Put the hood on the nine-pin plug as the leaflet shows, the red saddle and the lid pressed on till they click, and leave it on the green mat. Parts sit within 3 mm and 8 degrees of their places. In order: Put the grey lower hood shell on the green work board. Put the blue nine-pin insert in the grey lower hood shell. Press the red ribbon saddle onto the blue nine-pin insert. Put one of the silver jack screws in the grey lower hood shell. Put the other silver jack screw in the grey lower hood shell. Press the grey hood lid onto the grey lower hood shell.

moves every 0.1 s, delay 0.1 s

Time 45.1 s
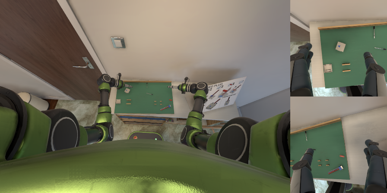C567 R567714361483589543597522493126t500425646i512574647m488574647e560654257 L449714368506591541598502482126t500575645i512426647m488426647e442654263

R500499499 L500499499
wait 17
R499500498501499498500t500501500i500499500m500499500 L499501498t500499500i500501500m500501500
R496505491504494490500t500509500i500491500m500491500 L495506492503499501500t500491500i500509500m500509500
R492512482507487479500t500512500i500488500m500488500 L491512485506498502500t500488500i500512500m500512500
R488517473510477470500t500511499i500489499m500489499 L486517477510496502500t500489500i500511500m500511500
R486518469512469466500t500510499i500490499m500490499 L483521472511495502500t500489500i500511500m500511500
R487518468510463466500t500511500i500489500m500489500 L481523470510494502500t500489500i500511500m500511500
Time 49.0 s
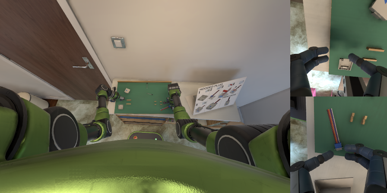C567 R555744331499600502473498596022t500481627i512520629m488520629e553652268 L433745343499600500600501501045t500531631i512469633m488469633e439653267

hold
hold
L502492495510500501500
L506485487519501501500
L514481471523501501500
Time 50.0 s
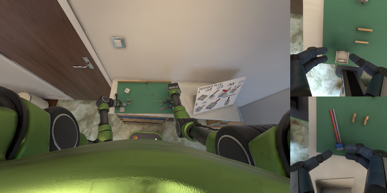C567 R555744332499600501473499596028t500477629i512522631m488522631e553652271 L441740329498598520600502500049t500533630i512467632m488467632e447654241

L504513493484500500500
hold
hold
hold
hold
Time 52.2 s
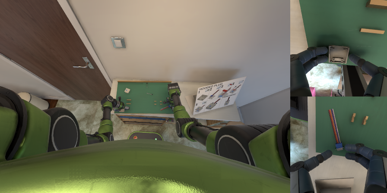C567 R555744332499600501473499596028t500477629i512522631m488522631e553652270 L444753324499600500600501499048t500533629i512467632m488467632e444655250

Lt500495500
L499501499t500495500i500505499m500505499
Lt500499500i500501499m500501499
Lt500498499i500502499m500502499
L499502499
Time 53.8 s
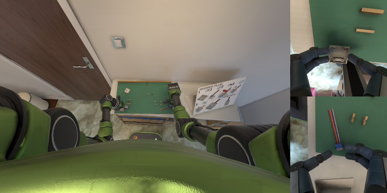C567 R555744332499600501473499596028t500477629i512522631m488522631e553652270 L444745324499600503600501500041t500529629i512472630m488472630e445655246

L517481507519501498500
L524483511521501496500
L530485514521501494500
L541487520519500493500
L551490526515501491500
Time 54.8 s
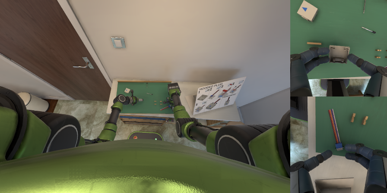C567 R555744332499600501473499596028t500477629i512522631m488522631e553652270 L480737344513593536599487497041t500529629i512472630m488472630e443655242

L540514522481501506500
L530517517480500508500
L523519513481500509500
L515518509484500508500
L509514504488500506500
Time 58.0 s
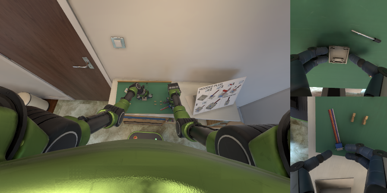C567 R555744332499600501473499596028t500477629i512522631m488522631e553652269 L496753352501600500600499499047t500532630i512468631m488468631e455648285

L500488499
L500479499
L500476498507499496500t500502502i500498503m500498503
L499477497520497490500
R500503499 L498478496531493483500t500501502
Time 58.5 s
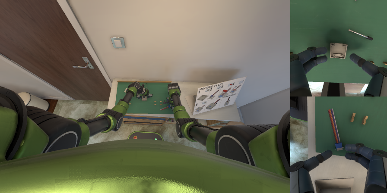C567 R555744331499600501473499596028t500477629i512522631m488522631e553652269 L496746352503600504600497500052t500535631i512466632m488466632e453650279

R499509499500500499500 L496473497537488477500
R499514499 L493465501535482476500
R499515500 L488452511521472478500
R499515500 L485443519506466481500
R500512501 L487445522499470484500
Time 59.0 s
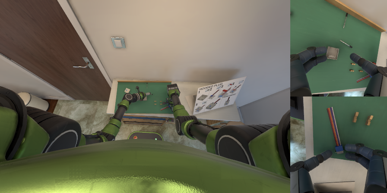C567 R555749332500600501473499596028t500477629i512522631m488522631e553651273 L495731355524584548592464517053t500535633i512465634m488465634e444655251

R500508500 L490457518499478488500
R500505499 L494474511500488493500
hold
R500501499
hold
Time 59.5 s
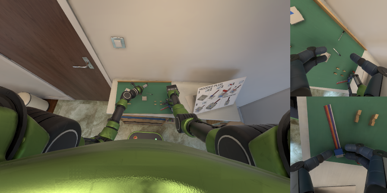C567 R555752332500600501473499596028t500477629i512522631m488522631e553650275 L491718361523582552579453539053t500535633i512465634m488465634e442655245

hold
Rt500502500i500498500m500498500
Rt500505500i500495500m500495500
Rt500505500i500495500m500495500
Rt500505500i500495500m500495500
Rt500505500i500495500m500495500
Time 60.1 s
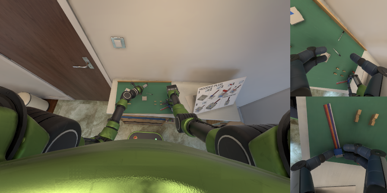C567 R555752332500600501473499596019t500481630i512518631m488518631e553650275 L491717361523582552579453539053t500535633i512465634m488465634e442655245

Rt500501500i500495500m500499500
Rt500499500i500495500
Rt500502498i500499499m500497498
Rt500504498
hold
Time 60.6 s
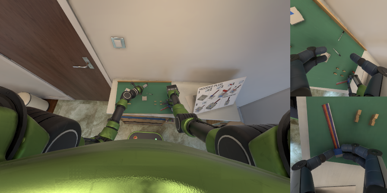C567 R555752332500600501473499596016t500482630i512514631m488516631e553650275 L491717361523582552579453539053t500535633i512465634m488465634e442655245

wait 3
R499499499
R499498498
hold
hold
R500500499
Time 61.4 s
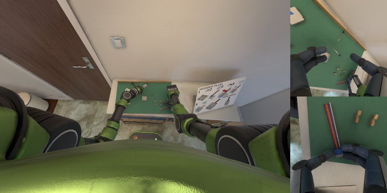C567 R555752332500600501473499596015t500483629i512515631m488517631e553650275 L491717361523582552579453539053t500535633i512465634m488465634e442655245

hold
hold
R500496499 L491496503500499500500
R500491499 L480492506501497500500
R500484499 L470487510501494501500
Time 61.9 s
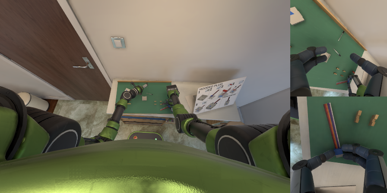C567 R555752332500600501473499596015t500483629i512515631m488517631e553650275 L490717361523582553579453539053t500535633i512465634m488465634e442655245

R500480499501500500500 L464484512501493501500
R500481499505499500500 L462482513502491501500
R499484498510497500500 L461481513502490501500
R498485497516496500500 L461480513501489501500
R497484498519495499500 L461480513501489501500
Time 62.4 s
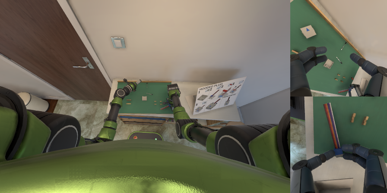C567 R555745332500600506472494596015t500483629i512515631m488517631e553652267 L476711367516581556575453547053t500535633i512465634m488465634e443655243

R496483498521493499500 L462480513500489500500
R495482499521492498500 L462479514500489499500
R492480500522490498500 L462479514500489499500
R490478502522488496500 L461479514500489499500
R483471505521482494500i500498499m500498500 L461480514500488499500
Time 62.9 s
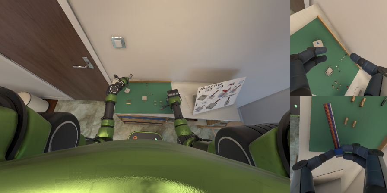C567 R553737333499594535462468586015t500483629i512515631m488517631e554655246 L459702373508581558566452558053t500535633i512465634m488465634e444655245

R475463508519474490500 L461479514500488500500
R465454513513466487500 L462480514500489500500
R458449517508460483500 L462480514500490500500
R453446521503458483500 L461481514500491500500
R451448521501461484500 L461483514500492501500
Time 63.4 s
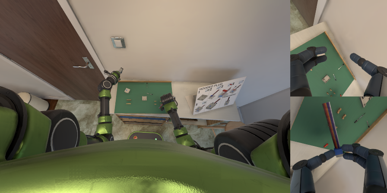C567 R541721338493583555427458554015t500484629i512515631m488517631e557655235 L442693380499581559555452568053t500535633i512465634m488465634e444655250

R457456518502470488500 L467485512500494501500
R467467512503479492500 L474489509500495501500
R481480506503489496500 L485493504
R492490502502495498500
R498496500
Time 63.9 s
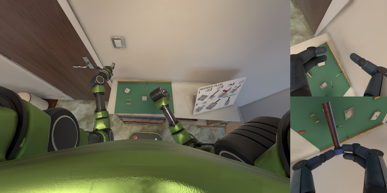C567 R525704344485584552405473517015t500484629i512515631m488517632e556655241 L429688384493581558549452573053t500535633i512465634m488465634e443655255

hold
hold
hold
hold
hold
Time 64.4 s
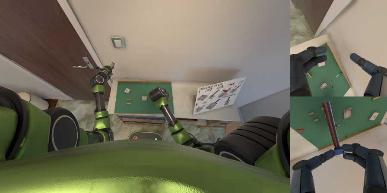C567 R524703345485583553405473515015t500484629i512515631m488517632e556655242 L428688385493581558549452573053t500535633i512465634m488465634e443655255

L500498498
hold
L501499498
hold
Rt500502500m500497499
hold
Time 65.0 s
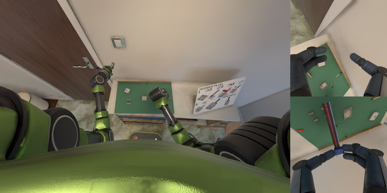C567 R524703345485583553405473515015t500484629i512515631m488517632e556655242 L428688384493581558549452573053t500535633i512465634m488465634e443655255

L500499499
R500501499 L500501499
R500506499e500507500 L500506499e500507500
R500514499e500515500 L500514499e500515500
R500523499e500523500 L500522499e500523500
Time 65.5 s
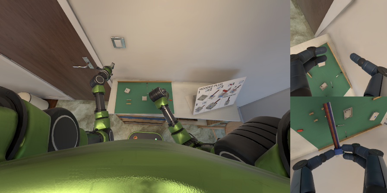C567 R524703345485583553405473515015t500483630i512515631m488517631e556655242 L428688384493581558549452573053t500535633i512465634m488465634e443655255

R501529499e500526500 L500529499e500526500
R501531499e500527500 L500530499e500527500
R501530499e500527500 L501529499e500527500
R500527499e500527500 L501526499e500527500
R500526499e500527500 L501526499e500527500
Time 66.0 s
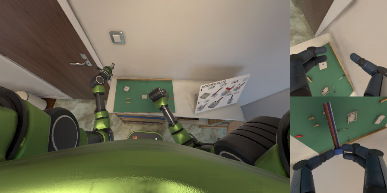C567 R524705345485583553405473515015t500483630i512515631m488517631e556655241 L428689384493581558549452573053t500535633i512465634m488465634e443655255

R500526499e500527500 L500526499e500527500
R500526499e500527500 L500526499e500527500
R500526499e500527500 L500526499e500527500
R500524499e500527500 L501524499e500527500
R500519499e500526501 L501519499e500526500
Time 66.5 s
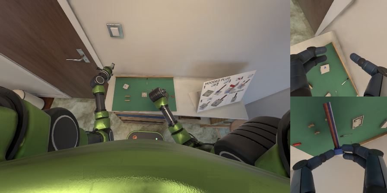C567 R524705345485583553405473515015t500483630i512515631m488517631e556655241 L428689384493581558549452573053t500535633i512465634m488465634e443655255

Re500518501 Le500518500
hold
L500500499
R501501499
hold
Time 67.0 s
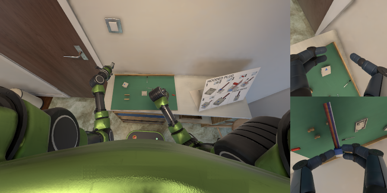C567 R524702345485583553405473515015t500483630i512515631m488517631e556655241 L428687384493581558549452573053t500535633i512465634m488465634e443655255

hold
hold
R496499501496499502500
R492500503491498504500
R487500506486496506500
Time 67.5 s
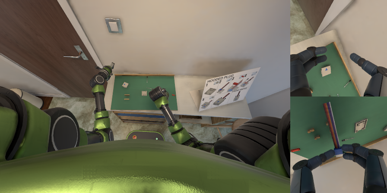C567 R523703345484584551405472515015t500483630i512515631m488517631e555655242 L428687385493581558549452573053t500535633i512465634m488465634e443655255

R483501507484495507500
R478501509484494509500
R471503512485493510500
R459509516488493508500
R449515519492493503500
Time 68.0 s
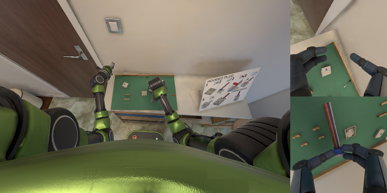C567 R513704349470591529408464515015t500483630i512515631m488517631e550654254 L428688384493581558549452573053t500535633i512465634m488465634e443655255

R453518516492494496500
R465518512491495490500
R478516507489497486500
R487515504488498484500
R492513502487498484500
